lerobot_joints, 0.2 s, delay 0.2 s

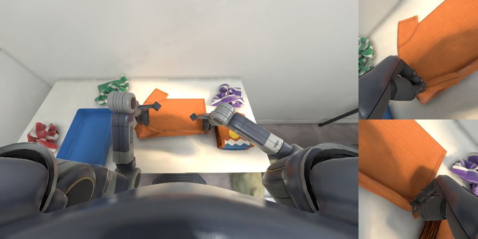R joints 63 45 -105 115 28 -87 54, 360 -144 51, -32 0 -95, 95 1 -32, 0, tips 14 43 124, 22 51 126, 5 53 126, -13 47 122, -28 49 109. L joints -9 9 2 121 -3 -112 6, 366 166 117, -32 0 -95, -95 -1 32, 0, tips 14 -43 124, 22 -48 125, 4 -52 126, -13 -47 122, -28 -49 109. Torso joints 619. Base. Head 0 62. Camera 96 -1 661, 47 0 -88, 0 -100 0
{"right_j1.pos": 62.8, "right_j2.pos": 44.7, "right_j3.pos": -105.2, "right_j4.pos": 115.0, "right_j5.pos": 28.4, "right_j6.pos": -86.9, "right_j7.pos": 54.2, "right_grip.pos": 0, "right_thumb_x.pos": 14.2, "right_thumb_y.pos": 43.2, "right_thumb_z.pos": 124.2, "right_index_x.pos": 21.8, "right_index_y.pos": 50.5, "right_index_z.pos": 125.7, "right_middle_x.pos": 4.8, "right_middle_y.pos": 52.6, "right_middle_z.pos": 125.8, "right_ring_x.pos": -12.5, "right_ring_y.pos": 47.4, "right_ring_z.pos": 122.1, "right_little_x.pos": -27.6, "right_little_y.pos": 48.7, "right_little_z.pos": 108.8, "left_j1.pos": -8.7, "left_j2.pos": 9.5, "left_j3.pos": 2.0, "left_j4.pos": 121.0, "left_j5.pos": -2.9, "left_j6.pos": -112.3, "left_j7.pos": 5.6, "left_grip.pos": 0, "left_thumb_x.pos": 14.2, "left_thumb_y.pos": -43.1, "left_thumb_z.pos": 124.4, "left_index_x.pos": 21.7, "left_index_y.pos": -47.6, "left_index_z.pos": 124.8, "left_middle_x.pos": 4.0, "left_middle_y.pos": -52.1, "left_middle_z.pos": 126.1, "left_ring_x.pos": -12.5, "left_ring_y.pos": -46.6, "left_ring_z.pos": 122.0, "left_little_x.pos": -27.7, "left_little_y.pos": -49.0, "left_little_z.pos": 108.8, "t1.pos": 618.6, "forward.pos": 0.0, "left.pos": 0.0, "turn_left.pos": 0.0, "pan.pos": -0.1, "tilt.pos": 61.9}

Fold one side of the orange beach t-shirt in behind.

{"right_j1.pos": 58.0, "right_j2.pos": 45.3, "right_j3.pos": -99.5, "right_j4.pos": 110.5, "right_j5.pos": 33.3, "right_j6.pos": -89.0, "right_j7.pos": 52.0, "right_grip.pos": 0, "right_thumb_x.pos": 20.1, "right_thumb_y.pos": 80.0, "right_thumb_z.pos": 102.7, "right_index_x.pos": 18.5, "right_index_y.pos": 28.6, "right_index_z.pos": 114.8, "right_middle_x.pos": 5.0, "right_middle_y.pos": 40.8, "right_middle_z.pos": 119.8, "right_ring_x.pos": -12.5, "right_ring_y.pos": 47.4, "right_ring_z.pos": 122.1, "right_little_x.pos": -27.1, "right_little_y.pos": 49.5, "right_little_z.pos": 109.7, "left_j1.pos": -7.7, "left_j2.pos": 18.0, "left_j3.pos": 2.6, "left_j4.pos": 109.8, "left_j5.pos": -2.5, "left_j6.pos": -113.3, "left_j7.pos": 4.2, "left_grip.pos": 0, "left_thumb_x.pos": 19.8, "left_thumb_y.pos": -80.4, "left_thumb_z.pos": 102.9, "left_index_x.pos": 18.5, "left_index_y.pos": -27.5, "left_index_z.pos": 114.7, "left_middle_x.pos": 4.9, "left_middle_y.pos": -39.6, "left_middle_z.pos": 119.7, "left_ring_x.pos": -12.6, "left_ring_y.pos": -46.5, "left_ring_z.pos": 122.0, "left_little_x.pos": -27.6, "left_little_y.pos": -49.0, "left_little_z.pos": 108.8, "t1.pos": 618.6, "forward.pos": 0.0, "left.pos": -0.1, "turn_left.pos": 0.0, "pan.pos": -0.1, "tilt.pos": 61.9}
